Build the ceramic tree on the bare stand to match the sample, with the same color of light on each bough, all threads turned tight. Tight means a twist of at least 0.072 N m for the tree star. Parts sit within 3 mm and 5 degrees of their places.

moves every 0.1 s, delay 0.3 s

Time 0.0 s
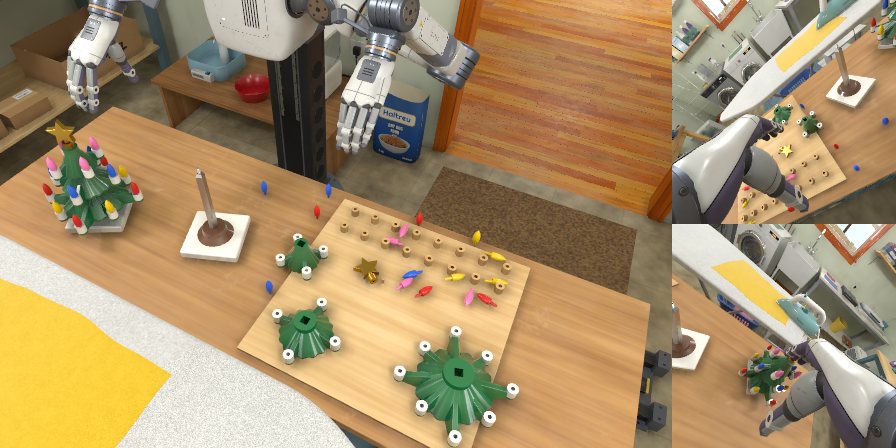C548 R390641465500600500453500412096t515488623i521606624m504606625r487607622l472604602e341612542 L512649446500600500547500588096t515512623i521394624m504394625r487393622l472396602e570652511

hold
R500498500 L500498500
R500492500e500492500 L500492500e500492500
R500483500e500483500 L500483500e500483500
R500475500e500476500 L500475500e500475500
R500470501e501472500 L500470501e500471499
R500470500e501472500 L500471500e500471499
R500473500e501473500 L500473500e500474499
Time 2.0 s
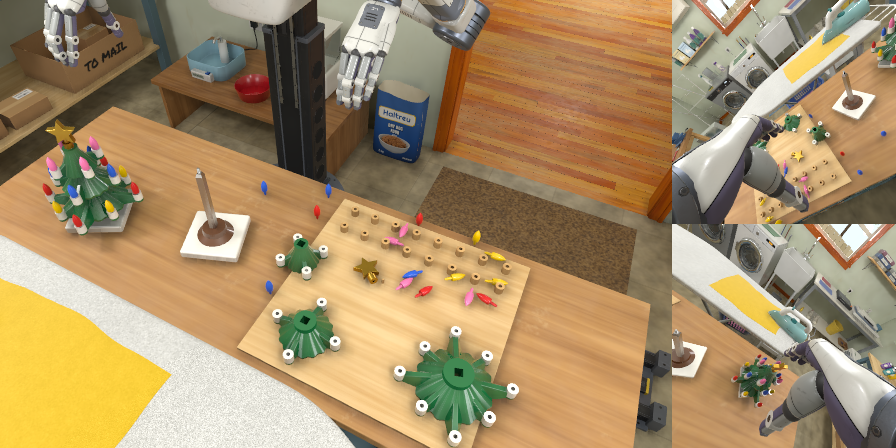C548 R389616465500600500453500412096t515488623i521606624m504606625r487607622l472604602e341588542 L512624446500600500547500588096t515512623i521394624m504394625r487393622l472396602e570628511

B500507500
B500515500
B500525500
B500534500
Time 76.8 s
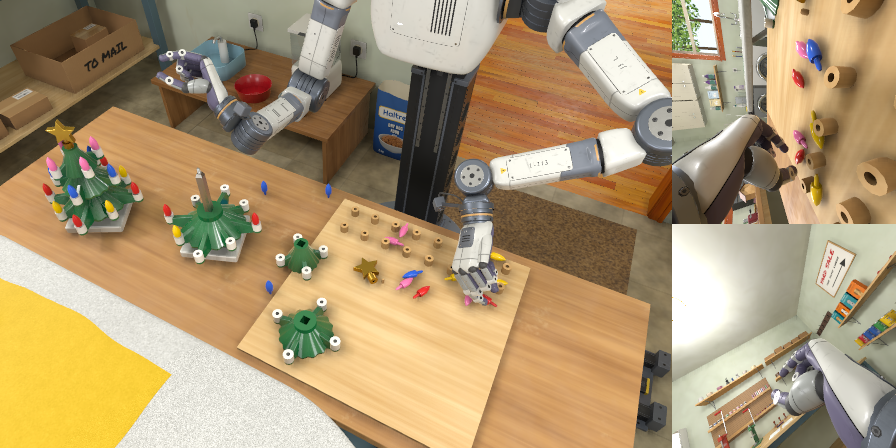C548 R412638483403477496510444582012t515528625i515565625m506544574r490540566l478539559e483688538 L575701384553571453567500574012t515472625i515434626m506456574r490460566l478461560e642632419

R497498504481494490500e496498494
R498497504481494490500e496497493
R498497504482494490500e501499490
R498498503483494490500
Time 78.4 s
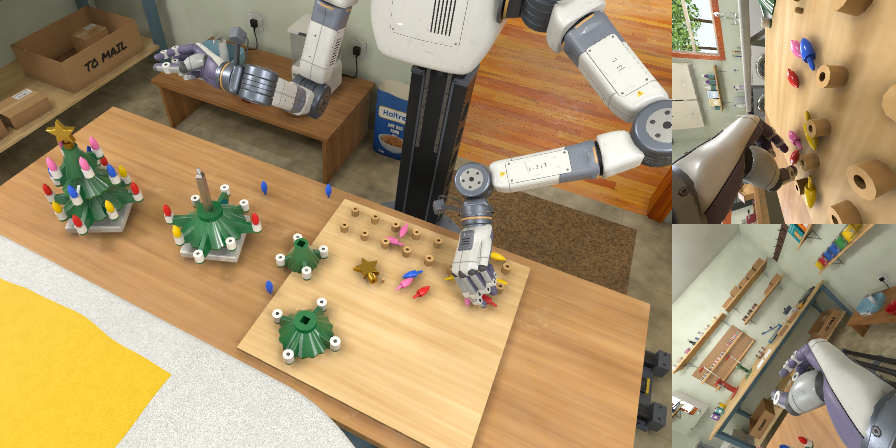C548 R410636485402500482482500598012t515528625i515565625m506544574r490540566l478539559e484687530 L575704384552571453567500574012t515472625i515434626m506456574r490460566l478461560e642633419

hold
Lt501491498i501508498
Lt503475492i504523492m500500497r500499498l501499498
Lt505462483i507535483r500500497
Lt504466483i506532482m500500497r500500497l501499497
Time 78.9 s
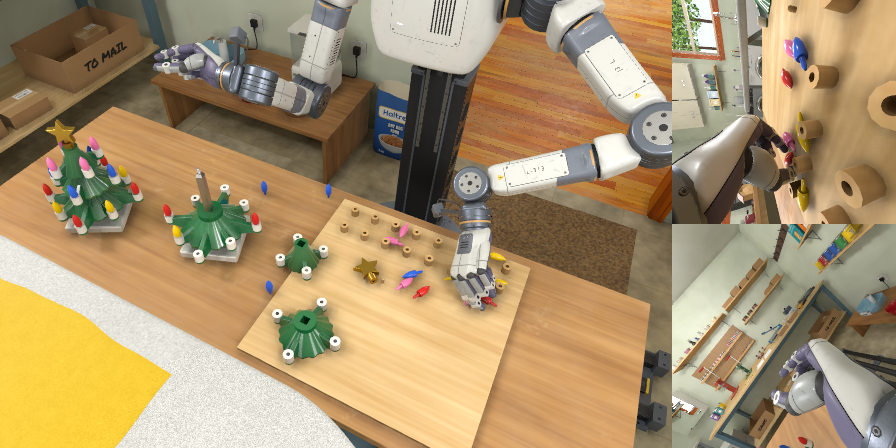C548 R410636486402500482482500598012t515528625i515565625m506544574r490540566l478539559e484687530 L575706384552571453567500574012t514473625i515434626m506456574r490460566l478461560e641634419

L501495500i506533481m500500497r500500497
L501484500t503474488i505527487m500500497r500500497l500500498
L494475500501499503500t503482493i503520492m500500497r500500497l500500498
L482472502504498509500t502490497i501512496m500500497r500500497l500500498
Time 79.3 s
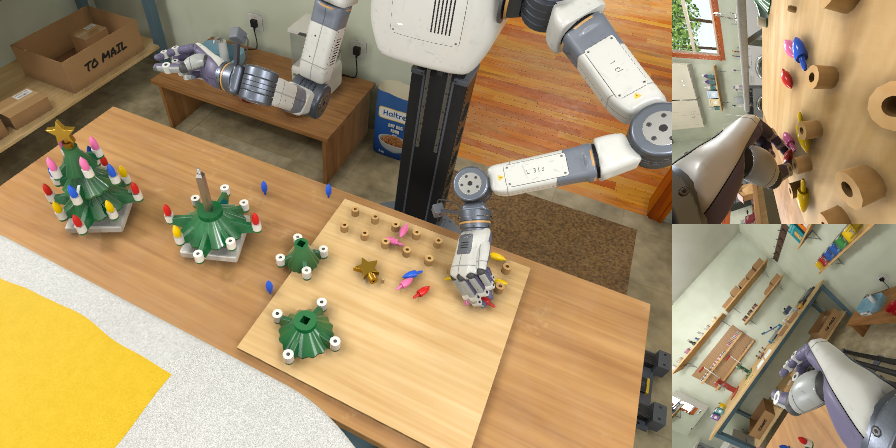C548 R410636486402500482482500598012t515528625i515565625m506544574r490540566l478539559e484687530 L575706384552571453567500574000t515464623i516441624m507456571r490460563l479460557e641634419

L467473503508497514500t502491497i502511496m500500497l500499498e491491493
R500500500 L455477505510496516500t501493498i502510497m500500497r500499497l500499498e481494490
L446479505510496517500i502508497m500500497l500499498e473500489
L442482506509496517500i501508497m500500497l500499498e468503489
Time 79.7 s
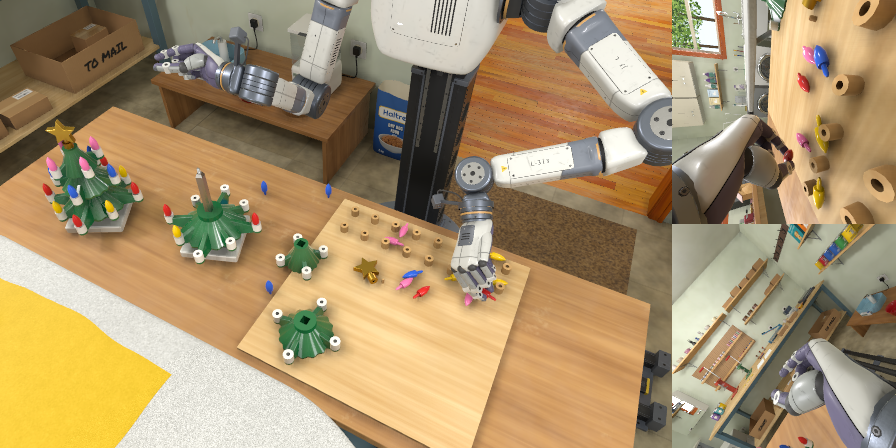C548 R410636485402500482482500598012t515528625i515565625m506544574r490540566l478539559e484687530 L572699384549574455566502575001t515464623i516440624m507456568r490460560l479460555e642631419

L441484506509497516500t501490497i501510497m500499498r499499499e466505490
L442486507509497516500t501489497i501511497e465505492
L442488507509497516500t501488496i501512496r499499499e464507494
L442488507508496516500i502512496r500498499e464507495
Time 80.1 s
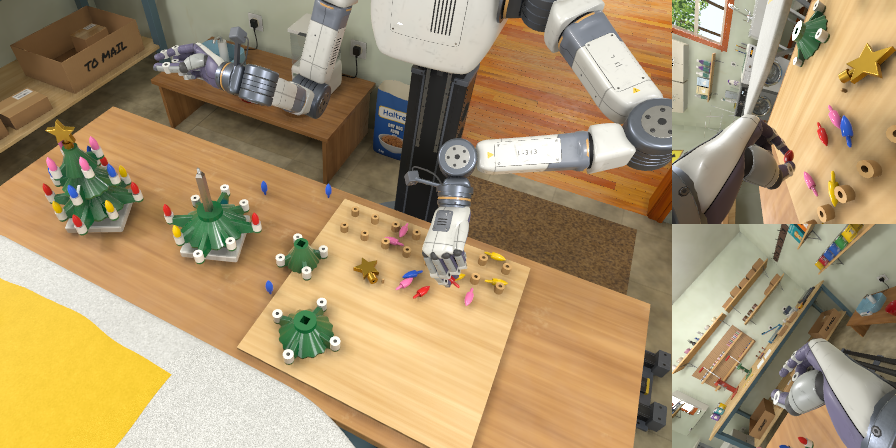C548 R410636485402500482482500598012t515528625i515565625m506544574r490540566l478539559e484687530 L553691387534588467561506579002t515465624i517441624m507456564r490459557l478459552e633631415

L442489507508497515500t501489497i502511497
L441489506508497515500t501490497i502510497
L441491506508497515500t501491497
L441492507508497516500t501492498i501509497e462509503
